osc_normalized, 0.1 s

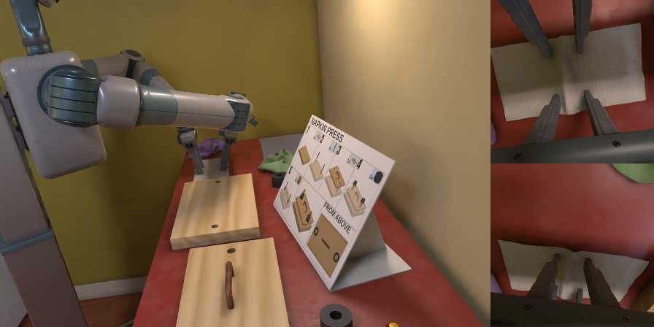R 586 141 17, -30 17 -94, -51 -86 0, 44. L 505 188 15, 11 -6 -99, -52 -86 0, 44. Base. Camera -57 -1135 565, 47 81 -36, 83 -54 -14

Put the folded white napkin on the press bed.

[-0.002, -0.001, 0.003, 0.003, -0.004, 0.000, 0.32, 0.002, -0.002, -0.003, 0.000, 0.000, 0.000, 0.31, 0.000, 0.000, 0.000]
